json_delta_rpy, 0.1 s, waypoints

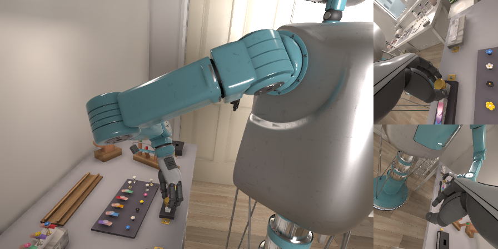R 423 -186 265, 0 0 -100, -51 86 0, 10, tips 15 29 124, 15 65 125, 6 43 74. L 271 262 57, 0 0 -100, 100 -4 0, 28, tips 17 -25 124, 24 -68 126, 7 -68 126. Base. Camera -216 610 532, 73 -59 -35, -61 -79 7

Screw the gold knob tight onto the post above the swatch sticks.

{"right": {"position": {"x": -0.1, "y": 0.1, "z": 0.0}, "rotation": {"roll": 0.0, "pitch": 0.3, "yaw": 0.1}, "thumb": {"thumb_x": -0.1, "thumb_y": 0.8, "thumb_z": 0.2}, "index": {"index_x": -0.5, "index_y": 0.6, "index_z": 0.1}, "middle": {"middle_x": -0.1, "middle_y": 0.0, "middle_z": -0.6}}, "left": {"position": {"x": -0.2, "y": 0.2, "z": 0.0}, "rotation": {"roll": 0.1, "pitch": 0.0, "yaw": 32.7}, "thumb": {"thumb_x": -0.2, "thumb_y": -0.4, "thumb_z": 0.0}, "index": {"index_x": -0.1, "index_y": 0.7, "index_z": 0.0}, "middle": {"middle_x": 0.0, "middle_y": 0.3, "middle_z": 0.0}}, "base": {"forward": 0.0, "left": 0.0, "turn_left": 0.1}}
